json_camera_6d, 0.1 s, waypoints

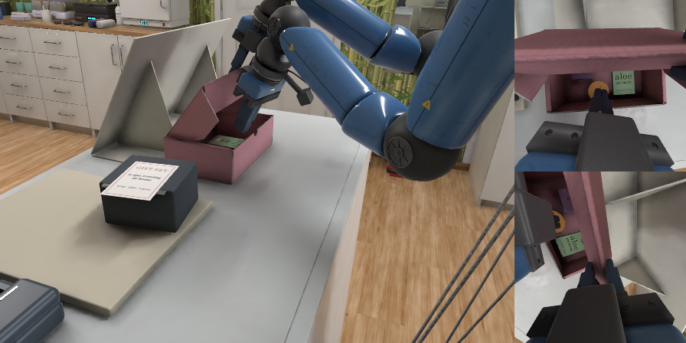R -40 -212 909, -45 71 55, -81 -58 8, 24. L -32 -99 853, -39 68 62, 57 -34 74, 0. Base. Camera 381, 3 -90 -44
{"right": {"position": [-0.040, -0.212, 0.909], "rotation": [-0.371, 0.407, -0.834, -0.811, -0.580, 0.078], "gripper": 0.024}, "left": {"position": [-0.032, -0.099, 0.853], "rotation": [-0.720, -0.644, 0.257, 0.572, -0.343, 0.745], "gripper": 0.000}, "base": [0.000, 0.000, 0.000]}

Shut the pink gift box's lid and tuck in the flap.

{"right": {"position": [-0.040, -0.212, 0.909], "rotation": [-0.373, 0.400, -0.837, -0.809, -0.582, 0.082], "gripper": 0.023}, "left": {"position": [-0.037, -0.090, 0.861], "rotation": [-0.719, -0.646, 0.257, 0.576, -0.347, 0.740], "gripper": 0.005}, "base": [0.000, 0.000, -0.001]}
